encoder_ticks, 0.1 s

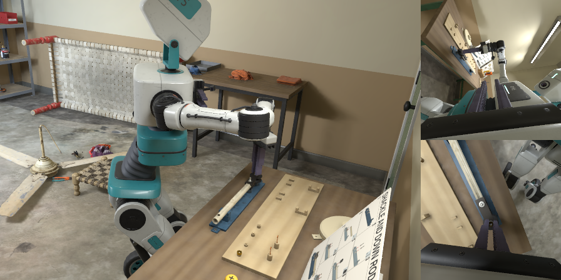R joints 102 47 -102 118 -84 83 -130, 393 -182 71, 0 1 -100, -34 94 0, 12. L joints -23 33 36 140 -45 82 -145, 232 149 239, 5 -100 0, -1 0 100, 24. Torso joints 296. Base. Camera -31 -1369 701, 18 91 -38, 98 -17 6
3210,2587,883,3393,1089,2991,569,12,1781,2422,2459,3635,1537,2984,393,24,296,0,0,2048

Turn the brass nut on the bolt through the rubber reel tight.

3210,2587,883,3394,1088,2990,655,0,1781,2422,2459,3635,1537,2984,393,24,296,0,0,2048
